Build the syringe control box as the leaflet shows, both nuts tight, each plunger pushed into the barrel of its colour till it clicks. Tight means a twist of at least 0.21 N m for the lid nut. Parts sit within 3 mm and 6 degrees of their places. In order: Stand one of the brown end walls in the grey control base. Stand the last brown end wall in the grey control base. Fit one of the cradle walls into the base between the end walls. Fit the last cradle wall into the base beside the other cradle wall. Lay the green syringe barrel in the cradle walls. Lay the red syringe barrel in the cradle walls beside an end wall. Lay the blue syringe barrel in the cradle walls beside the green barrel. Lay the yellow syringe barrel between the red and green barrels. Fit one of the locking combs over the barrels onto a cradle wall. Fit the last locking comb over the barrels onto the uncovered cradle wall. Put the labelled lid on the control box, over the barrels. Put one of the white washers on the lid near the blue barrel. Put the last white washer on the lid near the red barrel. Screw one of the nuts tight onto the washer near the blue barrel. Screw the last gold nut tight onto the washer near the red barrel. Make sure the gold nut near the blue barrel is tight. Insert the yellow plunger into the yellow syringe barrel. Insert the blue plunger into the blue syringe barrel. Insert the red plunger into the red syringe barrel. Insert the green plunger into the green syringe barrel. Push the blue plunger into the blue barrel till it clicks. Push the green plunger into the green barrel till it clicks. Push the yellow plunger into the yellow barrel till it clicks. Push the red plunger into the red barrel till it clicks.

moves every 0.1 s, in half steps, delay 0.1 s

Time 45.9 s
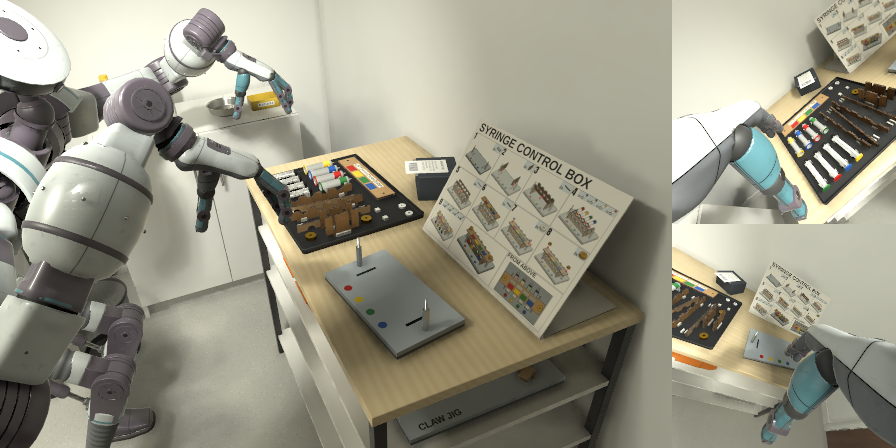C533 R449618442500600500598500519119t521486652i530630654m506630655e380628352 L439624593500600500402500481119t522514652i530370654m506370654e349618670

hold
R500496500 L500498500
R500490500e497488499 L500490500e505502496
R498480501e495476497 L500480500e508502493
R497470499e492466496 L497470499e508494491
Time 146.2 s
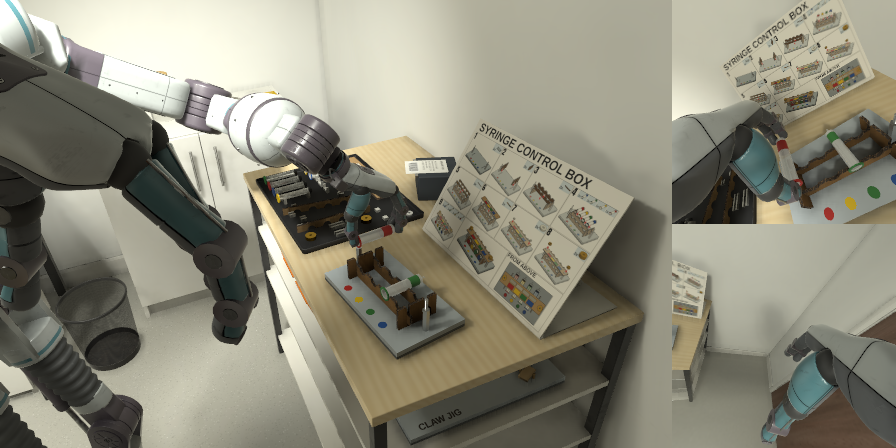C533 R464549310500600500599500487119t521486652i530630654m506630655e360554253 L510651470500600502413501451080t522493653i534392654m509392654e412604545

L498542501
L501526502
L500516500
L500508500
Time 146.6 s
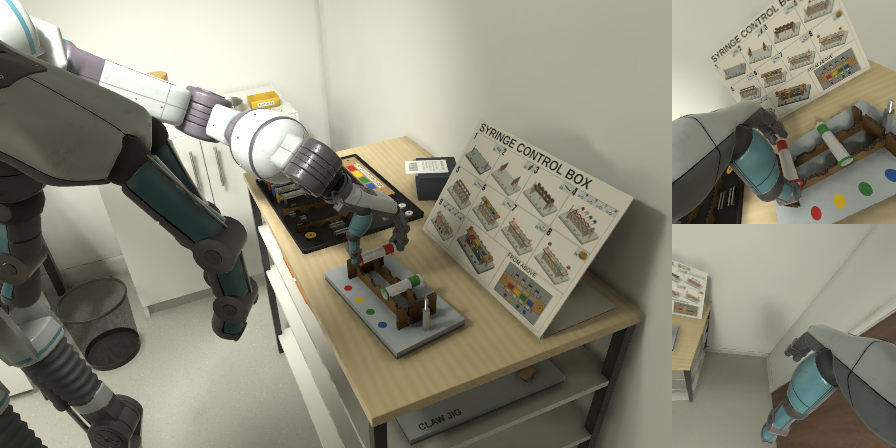C533 R464548310500600500599500487119t521486652i530630654m506630655e360553253 L510660469500600502413501451080t522493653i534392654m509392654e412607543

hold
hold
hold
L501512502499500498500
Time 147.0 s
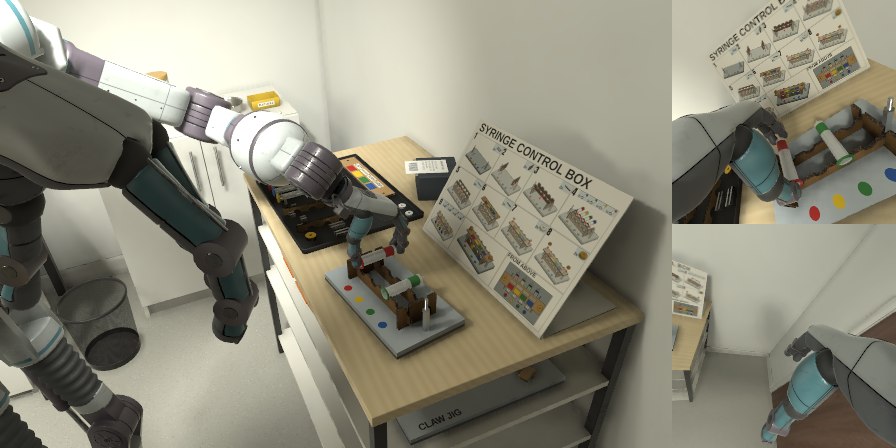C533 R464548310500600501599500487119t521486652i530630654m506630655e360553253 L510661469500600502413501451080t522493653i534392654m509392654e411607543

L501524502501500496500t501490500
L500528500
L503520501
L503514501
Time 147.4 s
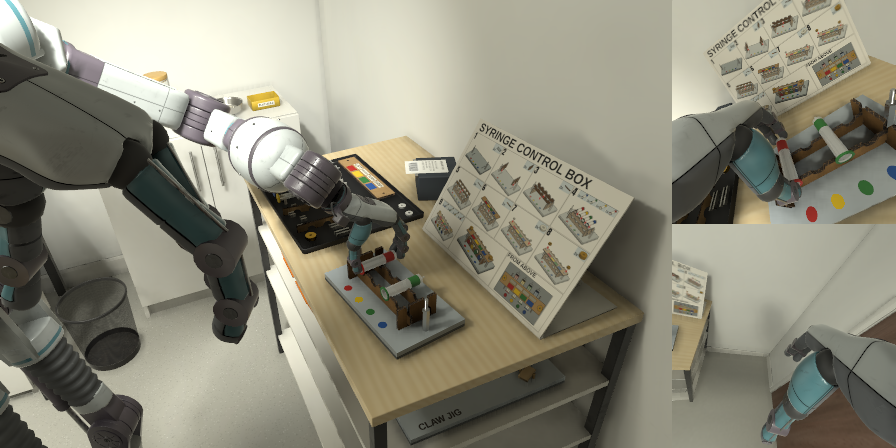C533 R464548310500600501599500487119t521486652i530630654m506630655e360554253 L510666469502600502413503451080t522492653i534392654m509392654e410609543

L500512500
L500506500
hold
hold
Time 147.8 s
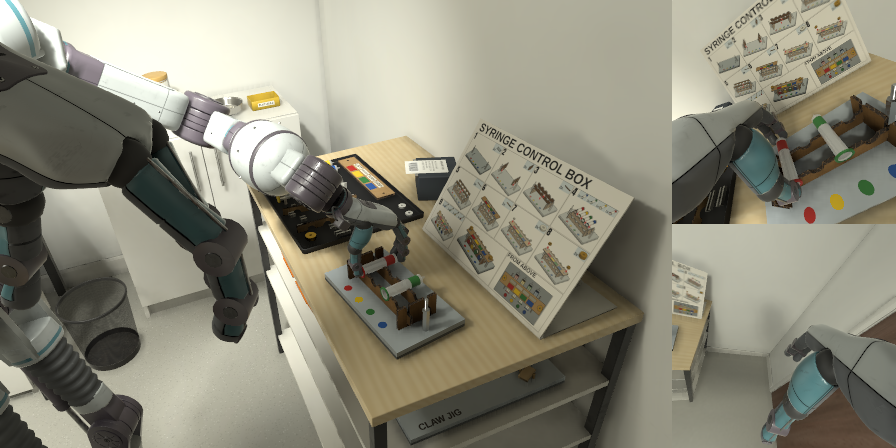C533 R464548310500600501599500487119t521486652i530630654m506630655e360553253 L511668469502600502413503451080t522492653i534392654m509392654e410609543

hold
Lt500495500i499503500m500503499
Lt499500500i500501500m500501500
Lt500501500i500499500m500499500
hold
Lt501500500i500499500m500499500
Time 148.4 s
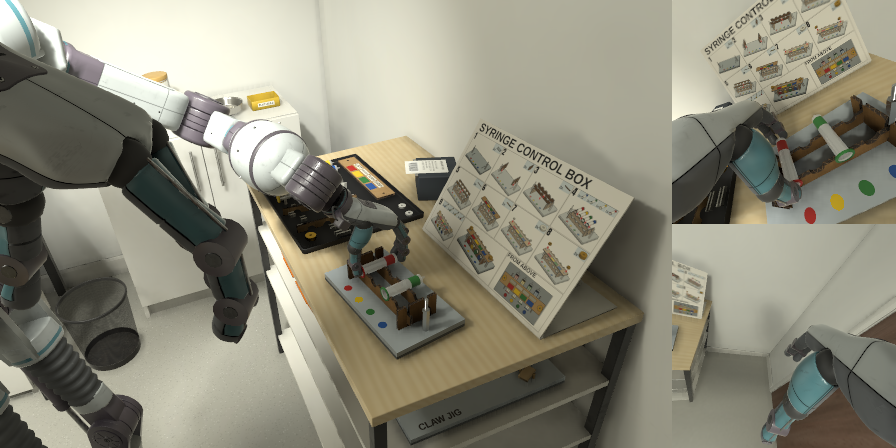C533 R464548310500600501599500487119t521486652i530630654m506630655e360553253 L511668470502600502413503451083t521494653i534391654m509392654e410609543

Lt500501500i500498500m500498500
Lt500505500i500495500m500495500
Lt500509500i500491500m500491500
Lt500507500i500494500m500493500
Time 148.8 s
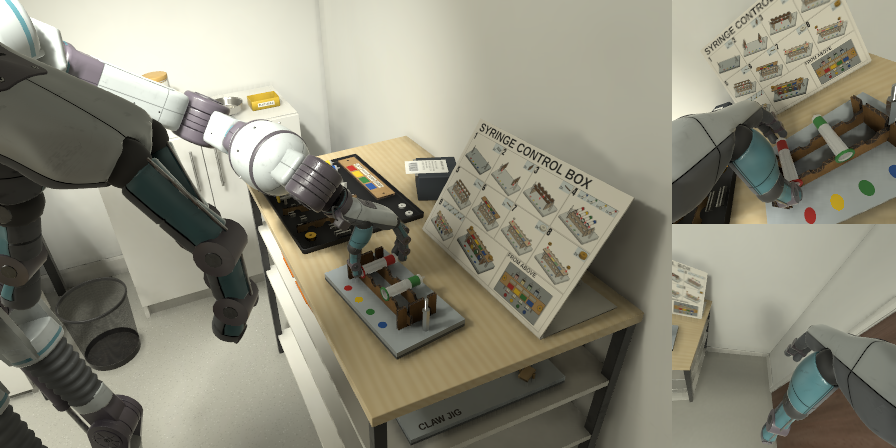C533 R464548310500600501599500487119t521486652i530630654m506630655e360553253 L511668470502600502413503451090t522497653i534387654m509388654e410609543

Lt500503500
hold
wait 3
L500490500t500497500i500501500m500501500
L500478500t500493501i500503500m500502500
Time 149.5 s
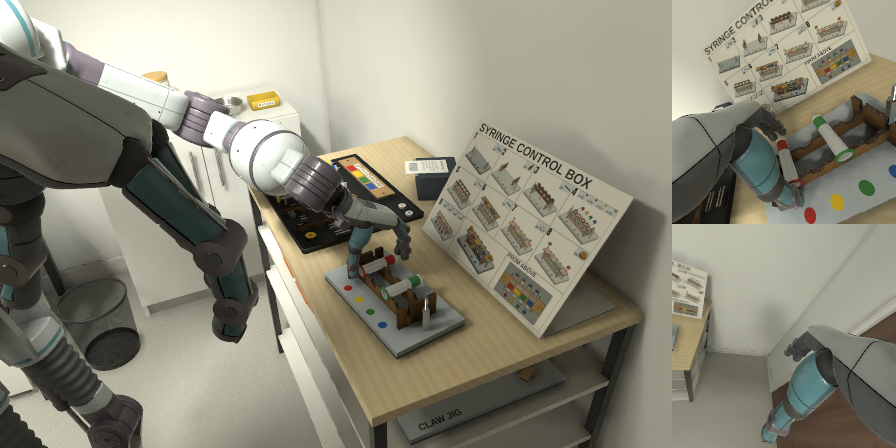C533 R464548310500600501599500487119t521486652i530630654m506630655e360553253 L510667470502600502413503451100t522502653i534382654m509382654e410609543

L500462500t500497500i500502500
L498448501t500499500i500502500m500502500e511480509
L499430509e512470517
L495420523e505464528
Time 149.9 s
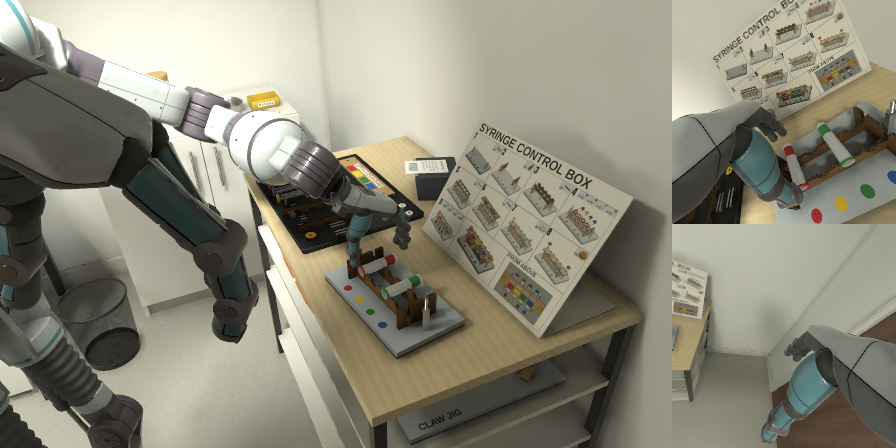C533 R464548310500600501599500487119t521486652i530630654m506630655e360554253 L510658470503600502413503451093t522498653i534385654m509384654e411607544

L485440556e481460551
L476468586501502502500e457456569
L472492606e440452581
L470500609498504501500
